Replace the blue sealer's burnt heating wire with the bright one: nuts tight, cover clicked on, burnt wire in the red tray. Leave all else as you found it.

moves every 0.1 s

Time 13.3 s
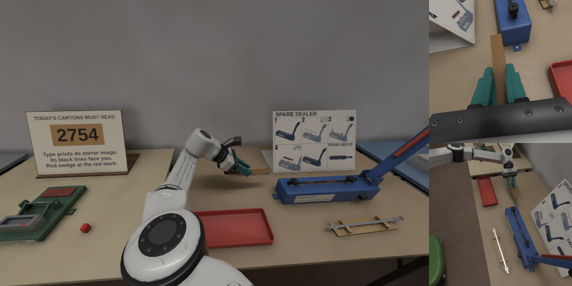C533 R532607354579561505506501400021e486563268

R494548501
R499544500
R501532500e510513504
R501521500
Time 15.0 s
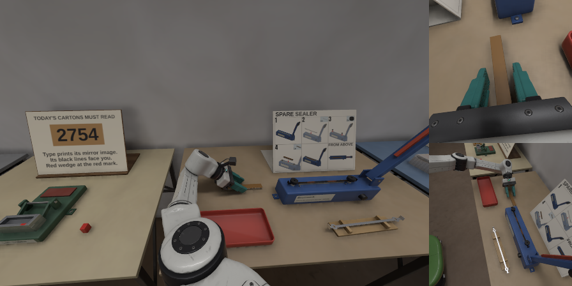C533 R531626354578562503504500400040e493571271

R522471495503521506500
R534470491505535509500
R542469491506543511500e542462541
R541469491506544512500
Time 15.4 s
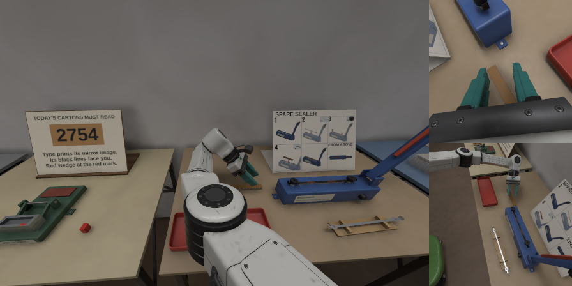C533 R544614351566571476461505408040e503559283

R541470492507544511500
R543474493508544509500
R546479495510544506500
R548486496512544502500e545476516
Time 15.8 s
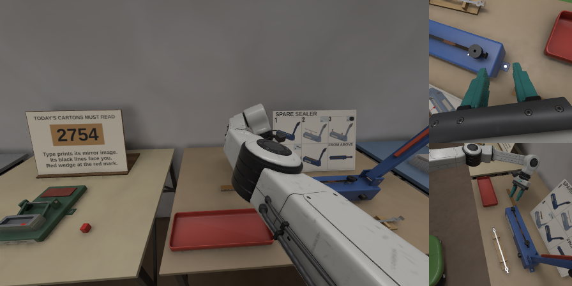C533 R562603348531583454413506452040e524546295

R550493496513544497500e538481511
R552496497514543494500e535485508
R553498498514542493500e533488507
R554498499514542493500e533487506
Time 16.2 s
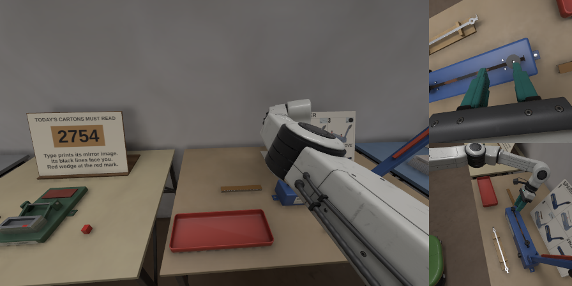C533 R584603347508591459402515515040e539542299

R554501500513542493500e533490503
R554498500513542493500e531490501
R555496500514542493500e530489500
R556497501514542493500e529489498
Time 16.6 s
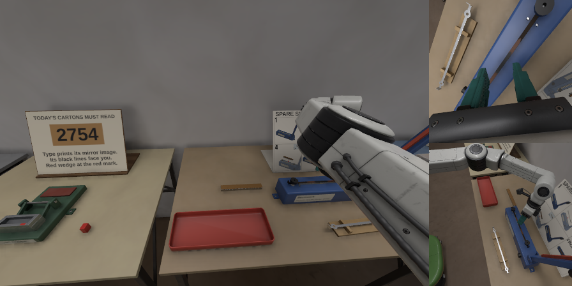C533 R607600347497597477433515572040e553535300

R556499501514542493500
R554499500513541493500
R544506500510533494500
R531514500507523496500
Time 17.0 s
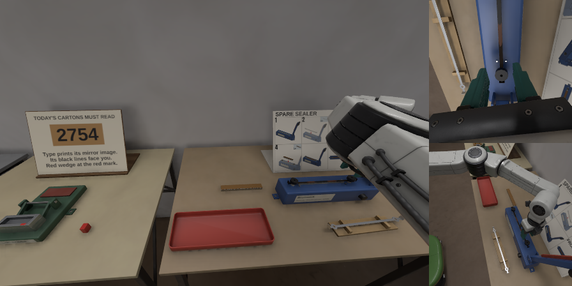C533 R629601347498600496484503599040e565534299

R515520500504512497500
R505519500
R499512501
R500503500
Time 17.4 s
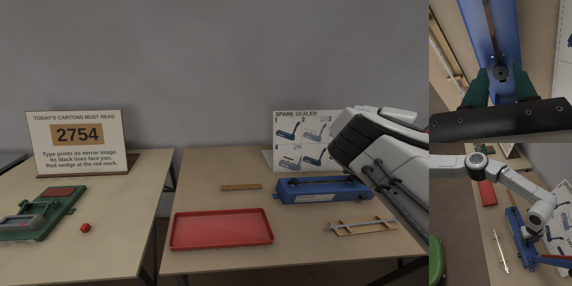C533 R633608348500600500495500600040e567538299

hold
hold
R500500500500500500460
R500501500
hold
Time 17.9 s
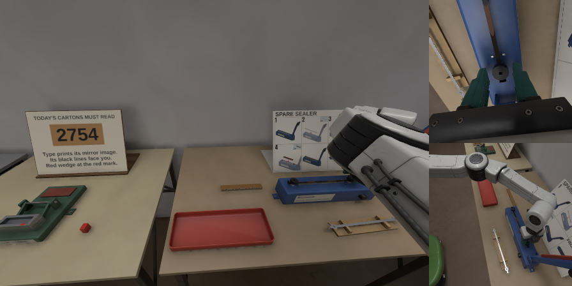C533 R633608348500600500495500600040e567538299

hold
hold
hold
hold
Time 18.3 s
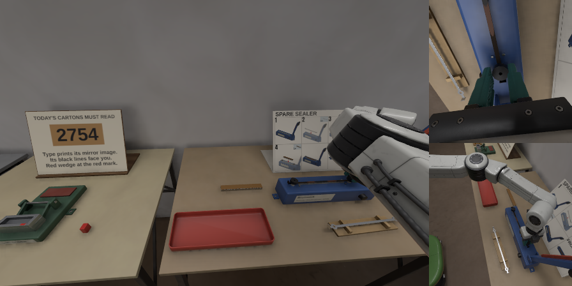C533 R633608348500600500495500600026e567538299

hold
hold
R500499500500496500500
R500499500500475500500
R500499500500453500500
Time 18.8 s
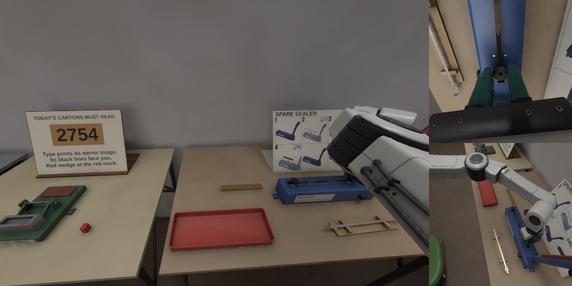C533 R633608348500600500471500596026e567538299

R500499500500442500500
R500499500500441500500
R500499500500440500500
R500499500500440500500
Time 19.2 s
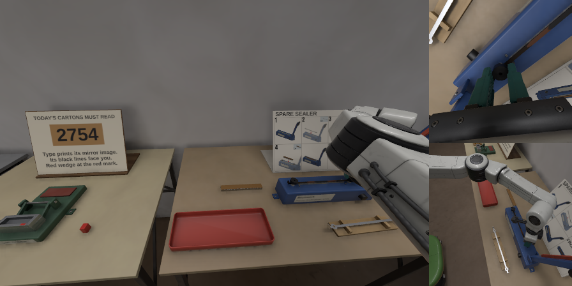C533 R633608348500600500408500539026e567539299

R500499500500440500500
R500499500500440500500
R500499500500440500500
R500499500500441500500
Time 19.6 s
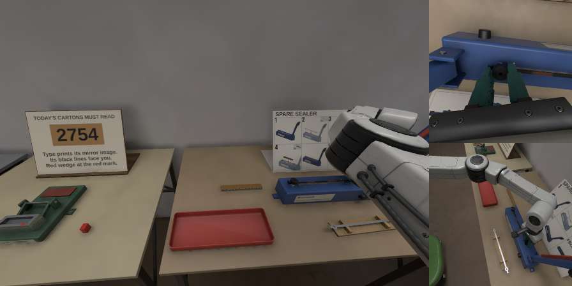C533 R633608348500600500411500454026e567540299

R500499500500441500500
R500499500500440500500
R500499500500440499500
R500499500500440499500
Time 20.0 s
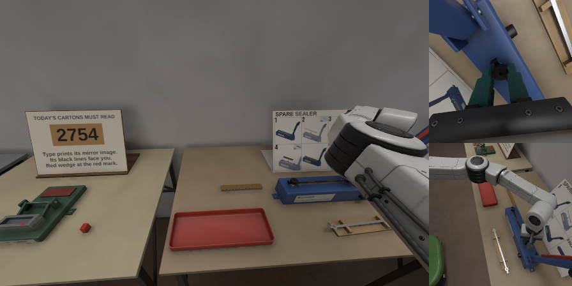C533 R633608348500600500478500402026e566541299

R500499500500440500500
R500499500500444500500
R500499500500465500500
R500499500500487500500
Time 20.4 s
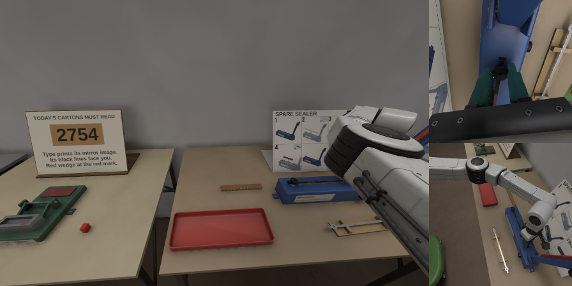C533 R633608348500600500541500409026e566543299

Re502476499
Re502475499
hold
hold
R500499500500500500510
R500499500500500500509
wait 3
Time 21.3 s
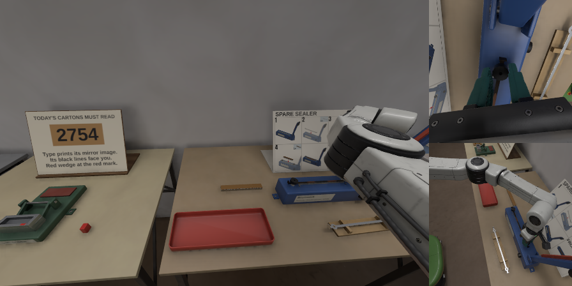C533 R633608348500600500541500409033e567542299

hold
R500500499500504500500
R500500499500524500500
R500500500500546500500
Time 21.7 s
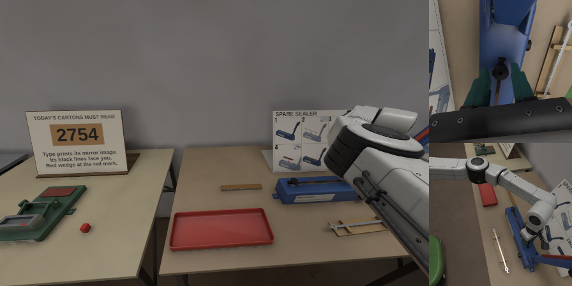C533 R633608348500600500528500404035e566543299

R500500500500557500500e500500500
R500500500500559500500
R500500500500560500500
R500500500500560500500e500499500
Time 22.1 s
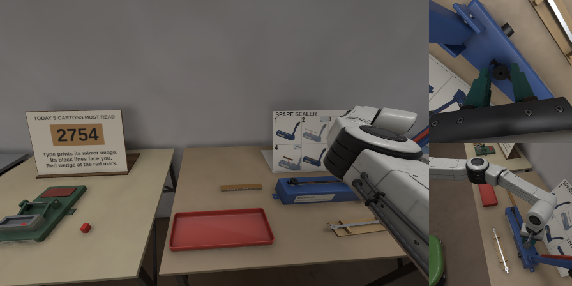C533 R633608348500600500446500416035e566544299

R500499499500560500500
R500499500500559500500
R500500500500559500500
R500500499500560500500e500499500
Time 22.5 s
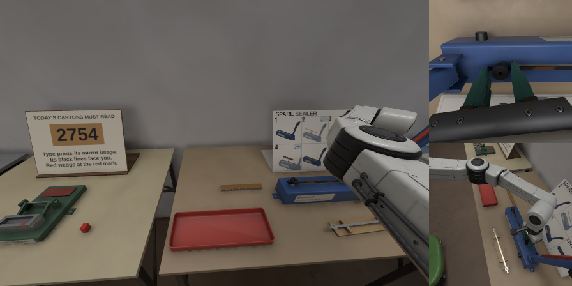C533 R633608348500600500401500488035e566544299

R500499499500560500500
R500499500500559500500
R500500500500559500500e501500500
R500500500501560500500
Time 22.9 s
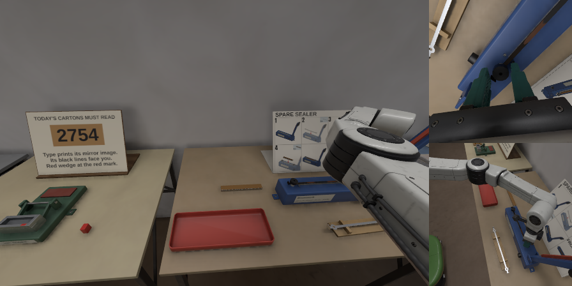C533 R633609347500600500427501568035e566544299

R500499500501560500500
R500500500500559500500e500499500
R500500500500559501500
R500499500500560500500
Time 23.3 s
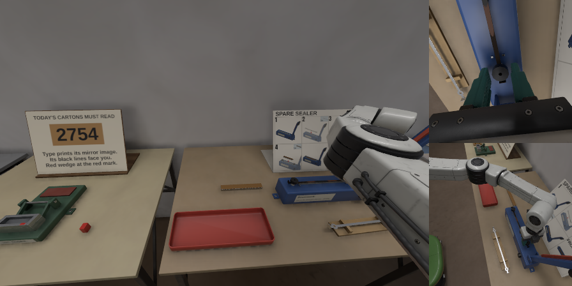C533 R633608348500600500506500600035e567543299

R500499500500560500500e498499499
R499500500500559500500
R500499499500559500500
R500500499500560500500e499499500
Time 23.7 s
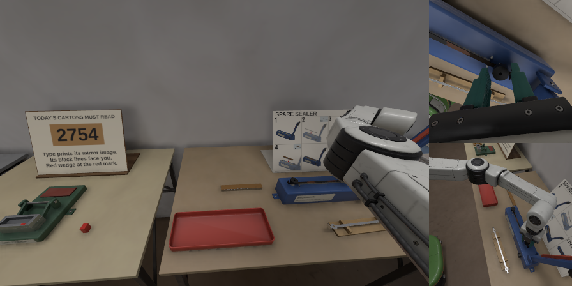C533 R633608347500600500580500559035e566544299

R500500500501560500500
R500499500500560500500
R500500500500559500500e502500501
R501500500500555500500
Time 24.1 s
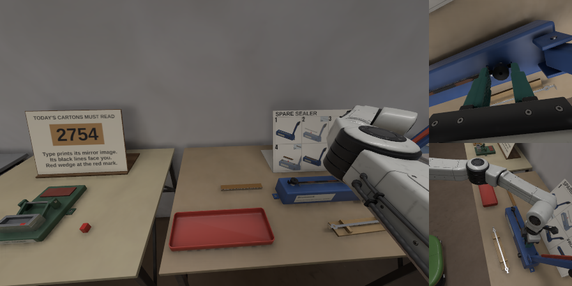C533 R633608348500600500597500476035e566543299

R500499500500535500500
R500500500500514500500
hold
hold
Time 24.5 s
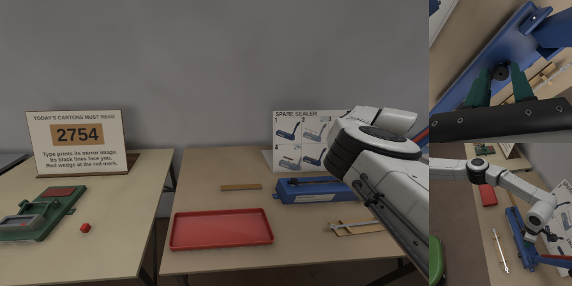C533 R633608348500600500584500446035e566544299

R500499499500499500465
hold
hold
R500500500
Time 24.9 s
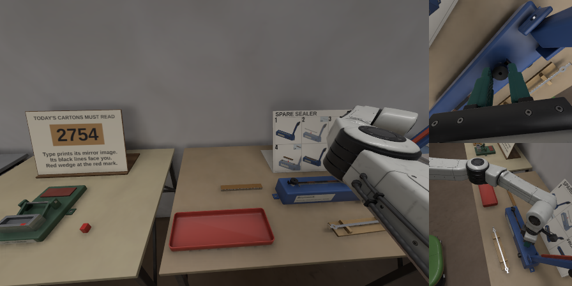C533 R633608348500600500585500447027e566544299

hold
R500500500
R500500500500496500500
R500500500500476500500
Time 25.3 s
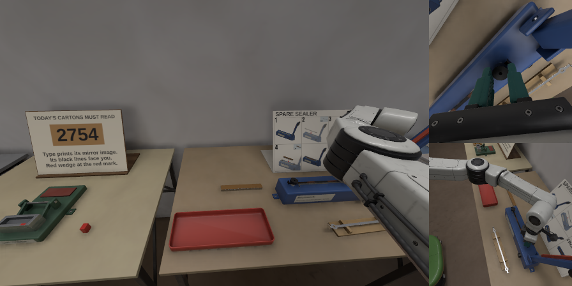C533 R633608348500600500588500453026e566544299

R500500500500454500500e501499500
R500500500500443500500
R500500500500441500500
R500500500500440500500e498498499
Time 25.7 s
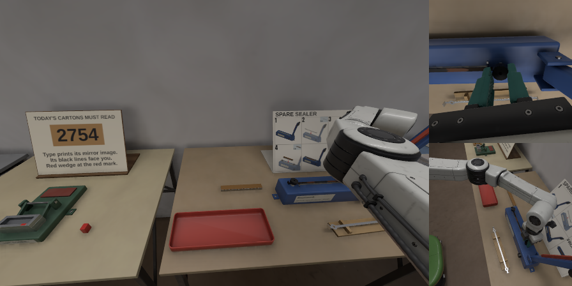C533 R633608348500600500595500532026e567544299

R500500500500440500500
R500500500500441500500
R500500500500441500500e500498500
R500500500500440500500
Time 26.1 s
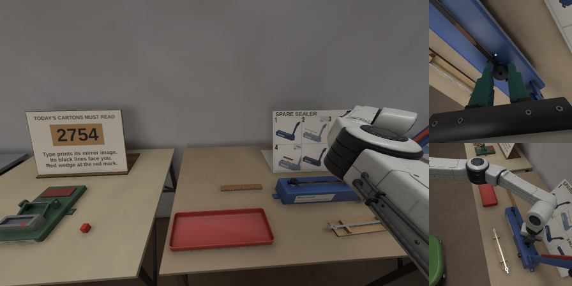C533 R633608348500600500536500593026e567543299

R500500500500440500500
R500500500500440500500
R500500500500440500500e500500500
R500500500500441500500
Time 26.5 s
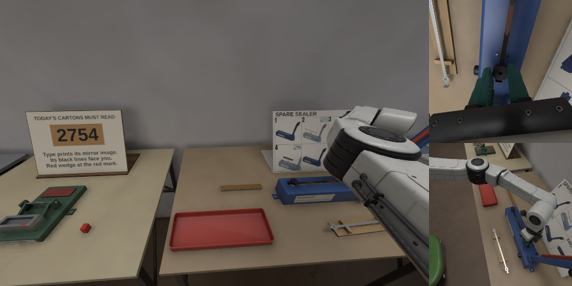C533 R633609348500600500451500587026e566544299

R500500500500441500500
R500500500500440500500e499498500
R500500500500440500500
R500500500500440500500
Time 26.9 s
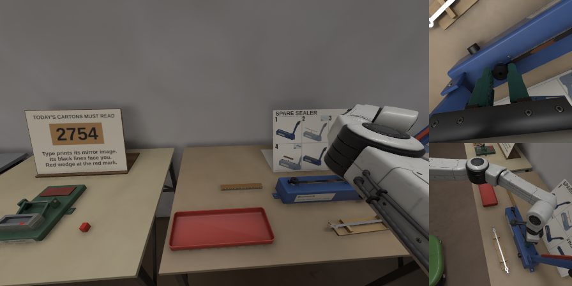C533 R633607348500600500402500518026e566542299

R500499500500441500500e500499500
R500499500500441500500
R500499500500440500500
R500499500500440500500e500498500
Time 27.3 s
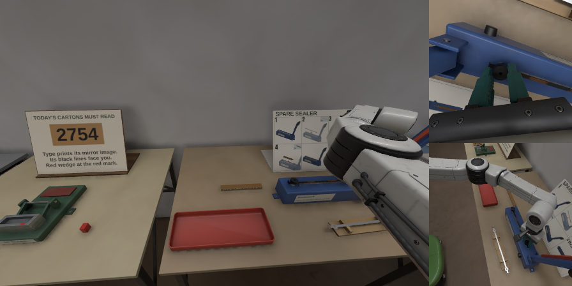C533 R633607348500600500423500436026e566543299

R500499500500440500500
R500499500500441500500
R500499500500441500500e501498500
R500499500500440500500
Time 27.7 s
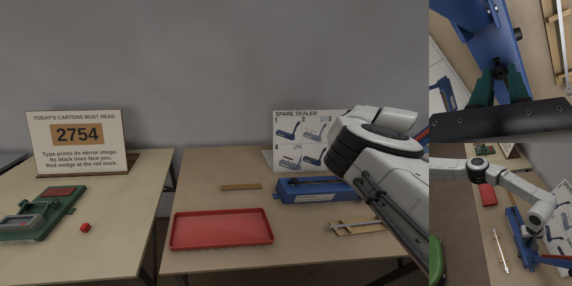C533 R633608348500600500500500400026e566543299

R500499500500444500500
R500499500500465500500
R500499500500487500500
hold
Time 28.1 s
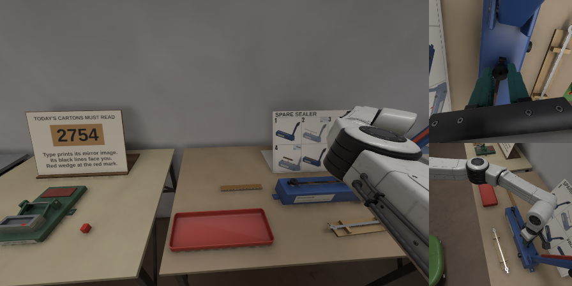C533 R633608348500600500541500409026e566544299

hold
R500499500500500500510
R500499500500500500509
hold
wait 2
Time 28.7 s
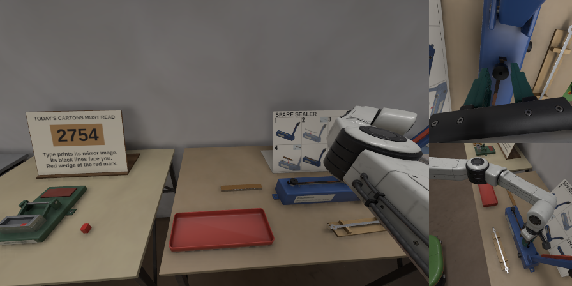C533 R633608348500600500541500409035e567544299

hold
R500500500500504500500
R500500500500524500500e500498500
R500501499500547500500
